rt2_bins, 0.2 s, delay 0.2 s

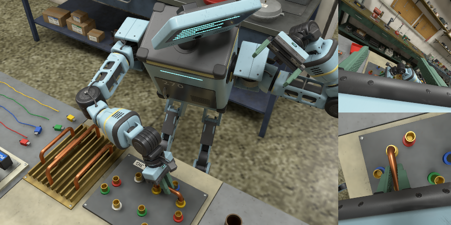R 558 91 59, 11 40 -91, 98 -21 3, 14. L 322 317 462, 94 -35 -7, -29 -86 42, 110. Base. Camera 1163 300 1064, -67 -23 -71, -34 94 1

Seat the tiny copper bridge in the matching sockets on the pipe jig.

0 128 128 130 127 127 128 177 128 128 128 128 128 128 0 128 128 128
